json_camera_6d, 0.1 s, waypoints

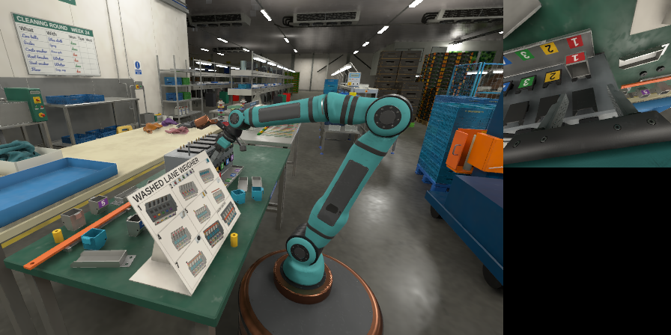R -169 -42 1115, -55 72 42, -26 33 -91, 72. Base. Camera 531, 2 -94 -34
{"arm": {"position": [-0.169, -0.042, 1.115], "rotation": [0.796, 0.605, -0.006, -0.257, 0.330, -0.908], "gripper": 0.072}, "base": [0.000, 0.000, 0.000]}

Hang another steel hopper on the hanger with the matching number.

{"arm": {"position": [-0.187, -0.105, 1.082], "rotation": [0.782, 0.624, 0.016, -0.242, 0.328, -0.913], "gripper": 0.072}, "base": [0.001, 0.000, 0.000]}
